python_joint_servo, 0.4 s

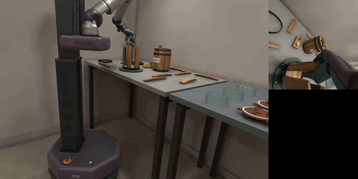R joints -30 49 61 109 94 -88 -74, 294 356 999, 12 -37 -92, 97 23 3, 15, tips 15 25 124, 15 65 125, 7 45 63, -10 43 56, -22 41 51. Torso joints 746. Base. Camera 331 -1135 1073, 1 96 -29, 100 1 6
arm.servo_j([-0.522, 0.863, 1.064, 1.904, 1.641, -1.537, -1.286])
arm.gripper.move(0.015)
arm.move_thumb(0.015, 0.025, 0.124)
arm.move_index(0.015, 0.065, 0.125)
arm.move_middle(0.007, 0.045, 0.063)
arm.move_ring(-0.010, 0.043, 0.056)
arm.move_little(-0.022, 0.041, 0.051)
torso.move(0.746)
base.move(0.000, 0.000, 0.000)

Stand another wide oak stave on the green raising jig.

arm.servo_j([-0.539, 0.872, 1.055, 1.887, 1.644, -1.552, -1.273])
arm.gripper.move(0.000)
arm.move_thumb(0.017, 0.044, 0.119)
arm.move_index(0.018, 0.046, 0.119)
arm.move_little(-0.021, 0.041, 0.051)
